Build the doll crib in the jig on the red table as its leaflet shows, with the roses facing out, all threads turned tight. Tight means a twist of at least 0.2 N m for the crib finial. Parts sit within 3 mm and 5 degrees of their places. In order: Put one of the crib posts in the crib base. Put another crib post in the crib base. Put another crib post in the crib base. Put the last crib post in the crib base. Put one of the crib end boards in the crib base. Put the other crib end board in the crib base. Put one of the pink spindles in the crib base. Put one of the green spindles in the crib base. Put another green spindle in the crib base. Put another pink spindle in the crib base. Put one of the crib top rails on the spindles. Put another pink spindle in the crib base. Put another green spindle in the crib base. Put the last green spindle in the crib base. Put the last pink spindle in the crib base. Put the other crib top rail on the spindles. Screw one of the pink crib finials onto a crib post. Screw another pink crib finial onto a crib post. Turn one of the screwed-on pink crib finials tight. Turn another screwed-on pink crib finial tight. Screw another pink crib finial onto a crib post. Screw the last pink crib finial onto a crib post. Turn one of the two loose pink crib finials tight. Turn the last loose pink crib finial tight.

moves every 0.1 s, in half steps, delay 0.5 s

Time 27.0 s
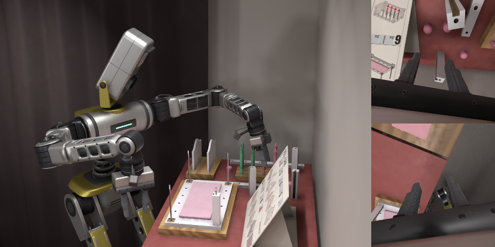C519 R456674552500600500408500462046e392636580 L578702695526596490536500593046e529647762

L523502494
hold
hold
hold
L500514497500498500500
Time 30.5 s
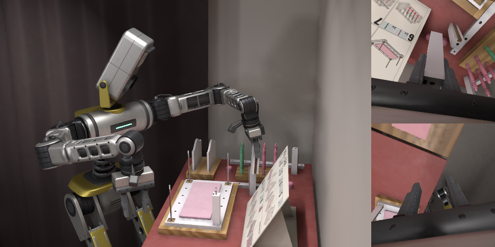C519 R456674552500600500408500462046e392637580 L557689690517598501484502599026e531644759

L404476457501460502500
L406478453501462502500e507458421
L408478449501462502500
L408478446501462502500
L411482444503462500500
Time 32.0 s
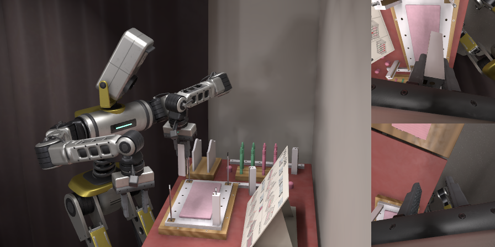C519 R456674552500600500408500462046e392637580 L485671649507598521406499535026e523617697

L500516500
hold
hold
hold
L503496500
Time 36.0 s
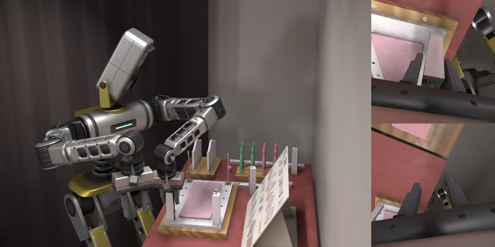C519 R456674552500600500408500462046e392637580 L477712640505597524402500520038e518635679

L572454557495480491500e541468586
L584474566494478490500e544482596
L589486569491476489500e542492606
L590492570490476488500e536500611
L589496572490476488500e528508612
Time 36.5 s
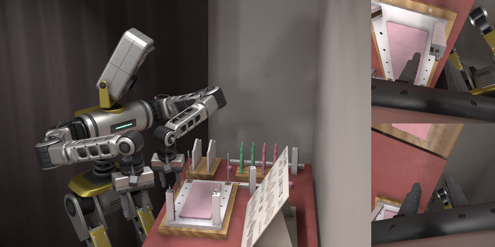C519 R456674552500600500408500462046e392637580 L480693643506597522401503516046e522624690

L589498572491476489500e521516613
L590500570491476489500e514524613
L590502570491476489500e506532613
L588504570489476491500e497540609
L589504569489476491500e491548604
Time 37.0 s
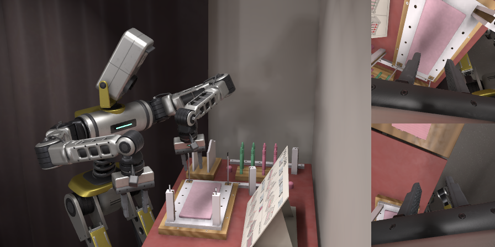C519 R456674552500600500408500462046e392637580 L503687661511598515401512495046e532622718

L590506570489478491500e481548599
L590508570489478491500
L590508570489476491500
L590508570489476491500
L590508570488476492500
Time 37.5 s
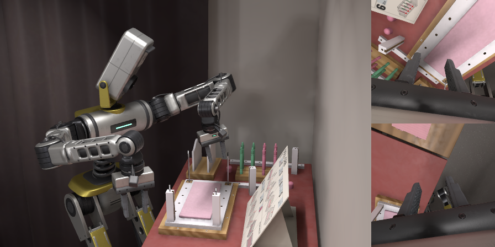C519 R456674552500600500408500462046e392637580 L526688681517598509406519471046e532632749

L590510570487476490500
L590510570487476490500
L590510570486476493500
L590512570486478493500
L590514570486478493500
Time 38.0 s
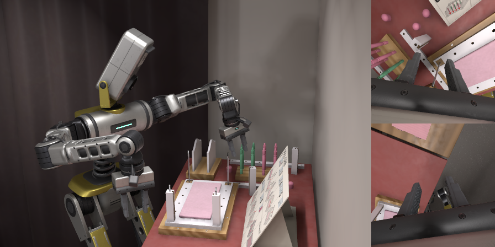C519 R456674552500600500408500462046e392637580 L550690700523597503416521450046e524646770

L590514570486476493500e485518513
L590512570485476494500e492514506
L591512568485478494500e498504501
L589516569485478494500e505496496
L591516568485478494500e509490489
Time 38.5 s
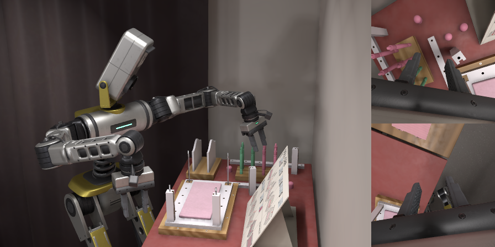C519 R456674552500600500408500462046e392637580 L574693719530595496431518430046e517654780

L591518568485478494500
L587518563485480494500
L577520558486482496500
L559518542489486496500
L537514526493490495500
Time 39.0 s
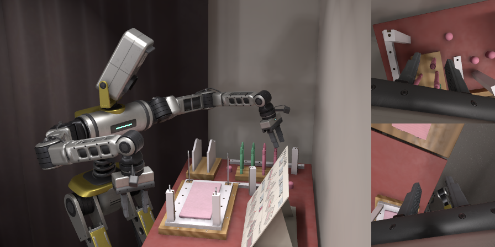C519 R456674552500600500408500462046e392637580 L597697738535593490448510415046e517655779

L519506510
hold
L502500499500500500500
hold
hold
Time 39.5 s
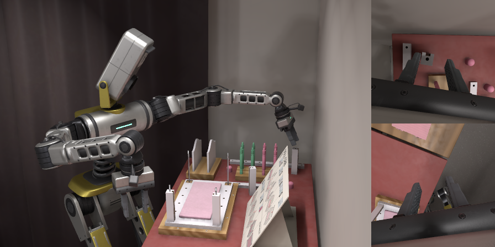C519 R456674552500600500408500462046e392637580 L616703753540590484462500407046e523650772

L500516494
L502536490500498500500
L502560493
L503576497
L501570502
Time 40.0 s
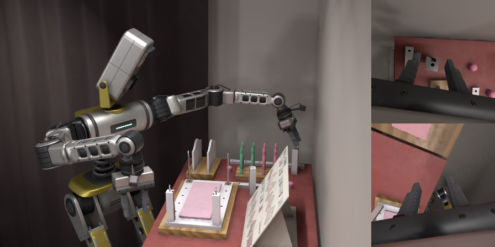C519 R456674552500600500408500462046e392637580 L617703754541590484464500407046e524649772

L500550500
L499524498
hold
L500500500
L500500500500500500460
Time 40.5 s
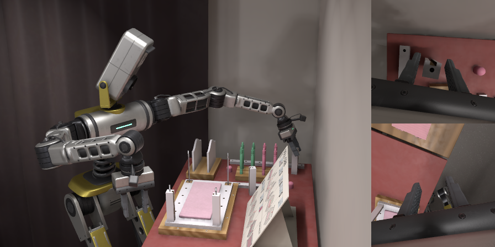C519 R456674552500600500408500462046e392637580 L618719753541590485465500406046e526650768

L500500500500500500460
L500500500500500500460
hold
L500496500
L500482500
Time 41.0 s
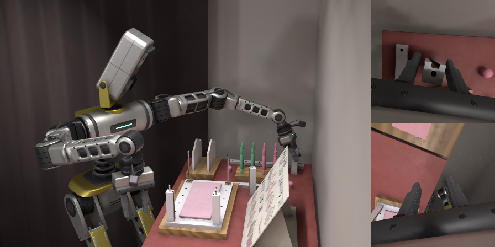C519 R456674552500600500408500462046e392637580 L618722753541590485465500406042e527651767

L500462500
L500434500
L497408497
L488396489500502500500
L478398480501504502500
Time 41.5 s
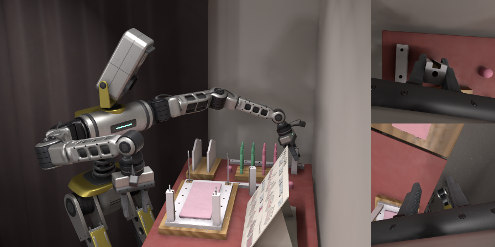C519 R456674552500600500408500462046e392637580 L618720753541590485464500407026e526650768

L463406466501508502500
L449416451501510502500
L438428442501510502500
L432438434501512502500
L428448430501514504500
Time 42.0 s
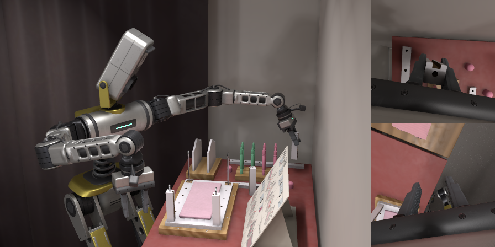C519 R456674552500600500408500462046e392637580 L615697750541590484463500407026e522650773

L426454427501516504500
L421462425501516504500
L420466423500516503500
L419472422500516503500
L418476420501516504500
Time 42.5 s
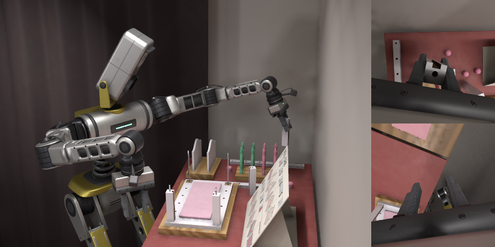C519 R456674552500600500408500462046e392637580 L599678735538591481454501411026e519652778

L418478420501516504500
L416480419500516503500
L416484419500516503500
L416484419500516503500
L418486420500518503500
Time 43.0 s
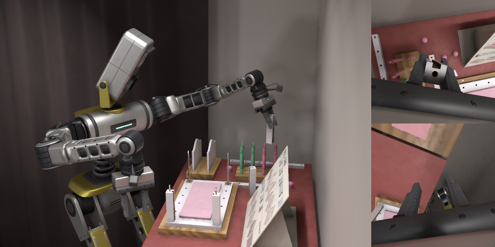C519 R456674552500600500408500462046e392637580 L579669715534591478443501418026e519651777

L418488420500518503500
L418490420500516503500e522460458
L418490420500516503500
L417490423500516500500
L417494423500516500500
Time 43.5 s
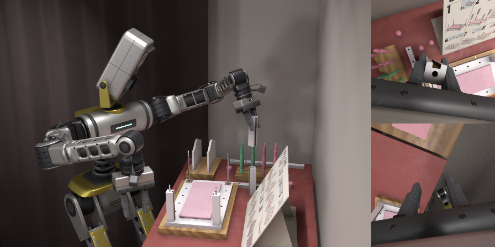C519 R456674552500600500408500462046e392637580 L557664694529592473432501427026e524645771

L418494420498516501500
L419494422498516501500
L419494422498516501500e508454423
L419494422497516500500e503454419
L417496423497516500500e498458413
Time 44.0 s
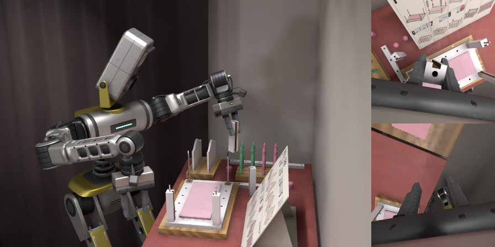C519 R456674552500600500408500462046e392637580 L535661673525592470422501438026e530634757

L417498423497516500500e494464409
L419498422497516500500e487466407
L419498422497514500500e480468405
L419500422497514500500e473472405
L419500422497516500500e467478408
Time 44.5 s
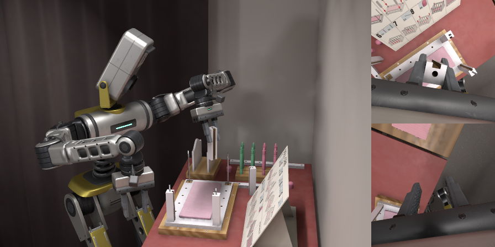C519 R456674552500600500408500462046e392637580 L514660652520592466414500450026e532623735

L419500422497516500500e461484410
L419502422497516500500e457488411
L421502425497516500500e453492416
L425502430496514498500e453496425
L445502447496510498500e462498446
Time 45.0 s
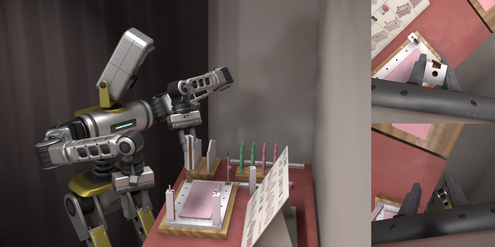C519 R456674552500600500408500462046e392637580 L492660631516591462407500462026e526615709

L465502467497506500500e475500467
L484500484498504501500
hold
hold
hold
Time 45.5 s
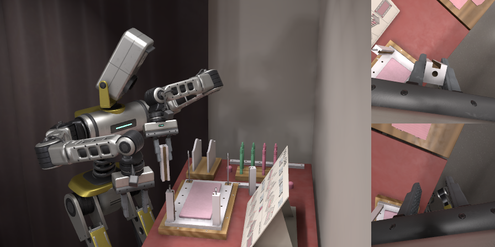C519 R456674552500600500408500462046e392637580 L472661612512590458403500474026e514612688

B500500502
B499500508
B497500517
B495500526
R501500502 L501500502 B494500534
B493500542
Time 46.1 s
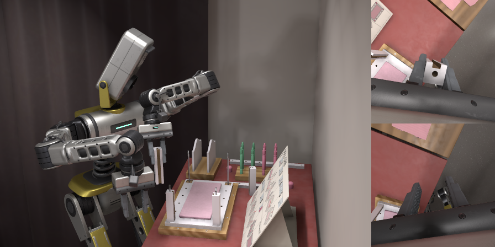C519 R456674552500600500408500462046e392637580 L470661610510590457403500476026e513613687

R503500500 B492499550
B491499557
B490499564
L501500502 B489500569
R501500502 B488500574
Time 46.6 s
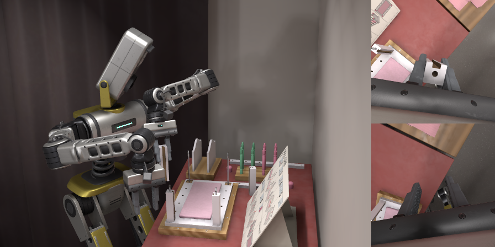C519 R468674558500600500411500454046e403637581 L477661617514590459406500467026e512613699

B487499577
B487499580
B487499582
B487499583
R500500503500498500500 B486499583
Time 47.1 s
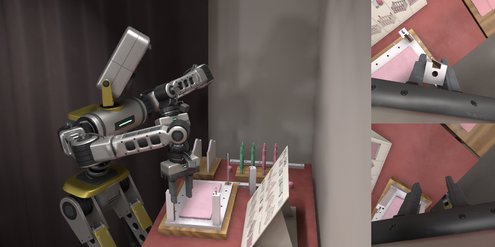C519 R495674578500600500424500435046e428637585 L490661637523590463416500446026e505613727

B486499582
R500498500 L498498501 B487499580
B488499577
B488499573
B489499568
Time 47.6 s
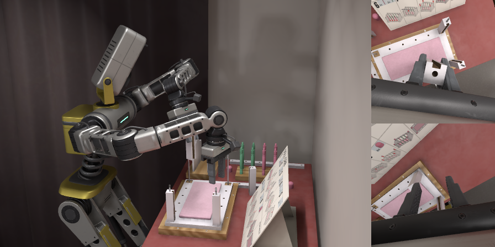C519 R522674613500600500447500415046e456637600 L500661667533590471436500424026e487613758

R499500498 B490499562
L502500499 B491500556
B492500549
L499500498 B493500541
R499500498 B495500533
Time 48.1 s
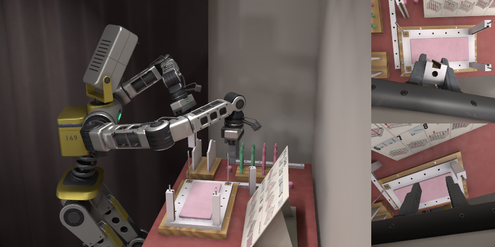C519 R537674652500600500474500403046e477637620 L500661698540590482460500408026e463613780

L500500497 B496500525
R500500497 B497500516
R500500497500502500500 L500500497
L500500497
hold
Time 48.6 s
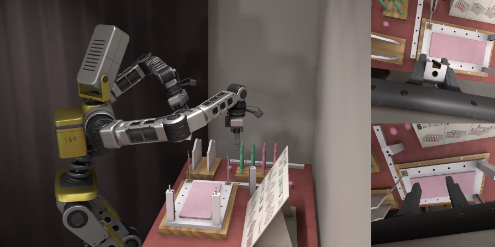C519 R541674678500600500493500400046e487637635 L496661717543590490478500403026e446613790

hold
hold
L502516499500502500500
L505532496
L507546496500504500500
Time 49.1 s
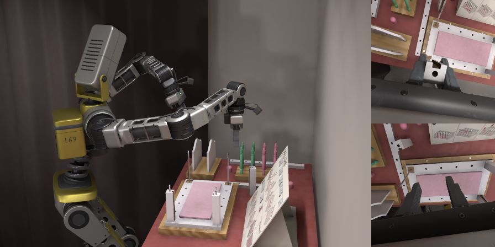C519 R541674683500600500496500400046e488637637 L495661720543590492482500402026e443613791

L508552494500504500500
L505544496
L502530499
L498514501
hold
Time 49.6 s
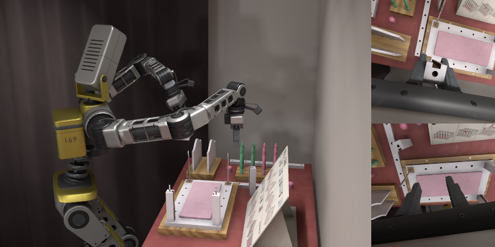C519 R541674683500600500496500400046e488637637 L495665720543590491481500402026e445616791

hold
hold
L502502496500498500500
L502504493500496500500
hold
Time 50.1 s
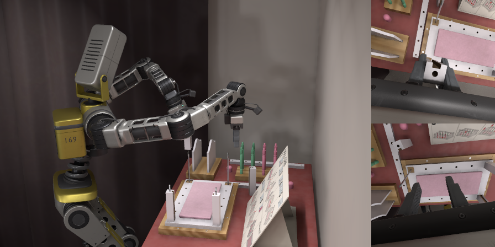C519 R541674683500600500496500400046e488637637 L496674719543590491479500402026e446619791

L499502498
L500506500
L500514500
L500528500
L500546500e506512498
L500574500
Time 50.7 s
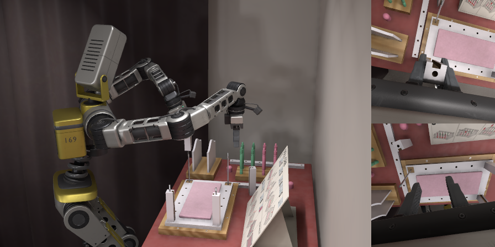C519 R541674683500600500496500400046e488637637 L496674718543590492481500402026e447619790

L500598500
L500610500
L499606498e521550490
L499586498e515540490
L500564500e511532491
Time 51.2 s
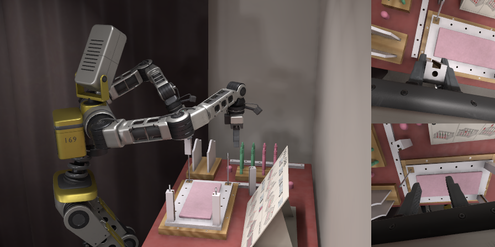C519 R541674683500600500496500400046e488637637 L496682718543590492481500402026e449623790

L500542500
L500524500
hold
L500502500
hold
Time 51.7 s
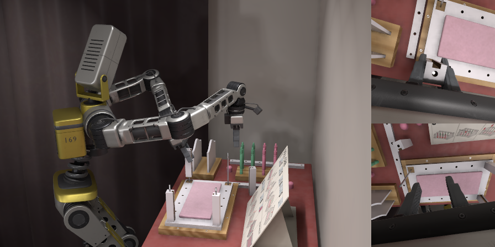C519 R541674683500600500496500400046e488637637 L496708718543590492481500402026e453635787

hold
R501504502500510500500 L500502500500500500512
R504506505499520498500
R508510506500528497500
R508512509500534497500 L500496500
R509514511500538497500 L500484500
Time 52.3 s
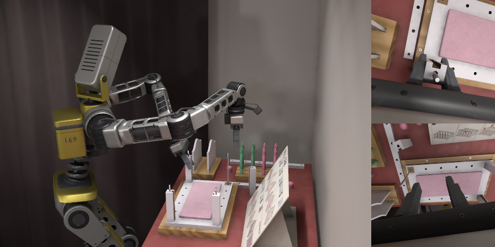C519 R541674683500600500496500400046e488637637 L496713718543590492481500402026e454637787

R509514511502538496500 L500464500
R508514509502538496500 L501434502
R509514508503538497500 L501412504500498500500
R511514509503538497500 L507406515498488504500e480450514
R509512511502538496500 L515418527495476509500e480456514
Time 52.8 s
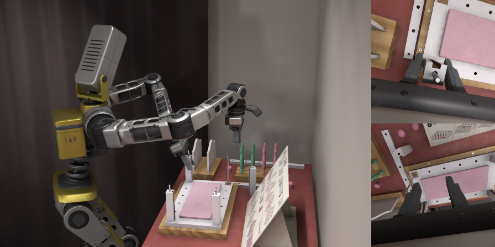C519 R542676685502600500473500404046e489638638 L496713718543590492481500402038e454636787

R508512509500538497500 L520440536493470511500
R508514509502538499500 L519464539493468511500
R511514509503538497500 L521480540495466509500
R511514509503538495500 L522488542495464509500
R508514509502538496500 L521494540495464509500
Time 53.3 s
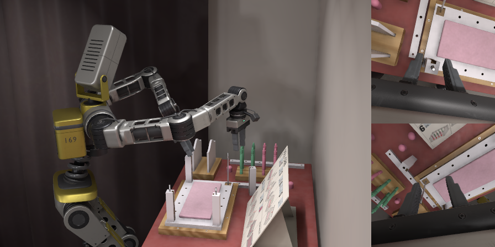C519 R545680687505600500441503419046e490639640 L497693720542591493487498401038e450626790

R508514509503538497500 L519500541495464509500
R509512511503538497500 L519502541496466508500
R509512511503538497500 L521504540498466507492
R508514509505538496500 L521506540498464507500
R509516508505538496500 L521510540498464507500e502500496
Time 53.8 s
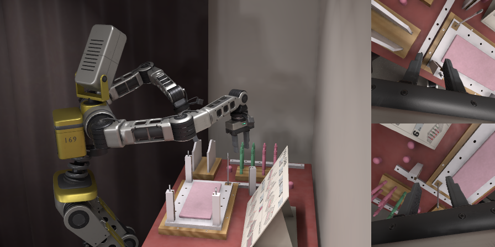C519 R547684690508600500417506445046e490641642 L502685731534594499518493402038e448625793

R509514508505538496500 L521510540500464506500
R509512511505538496500 L521510540500464506500
R509512511506538498500 L518512540500464506500
R509514508504538499500 L519514541501464504500
R509514508503538497500 L521514540501464504500
